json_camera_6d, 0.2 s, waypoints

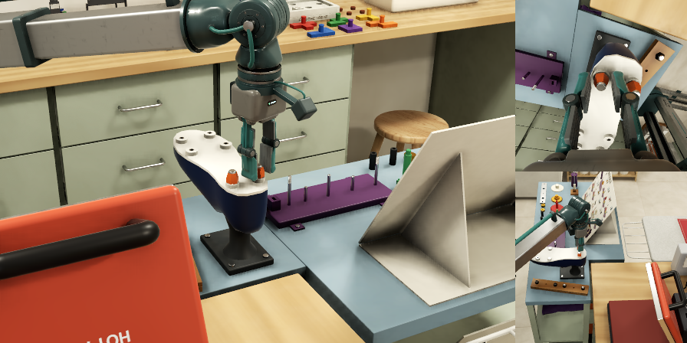R 1 -9 1151, -1 90 44, -71 31 -64, 26. Base. Camera 667, 1 -90 -44
{"arm": {"position": [0.001, -0.009, 1.151], "rotation": [0.709, 0.314, -0.631, -0.705, 0.306, -0.640], "gripper": 0.026}, "base": [0.000, 0.000, 0.000]}

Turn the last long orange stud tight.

{"arm": {"position": [0.001, -0.010, 1.151], "rotation": [0.994, 0.054, -0.092, -0.107, 0.437, -0.893], "gripper": 0.026}, "base": [0.000, 0.000, 0.000]}
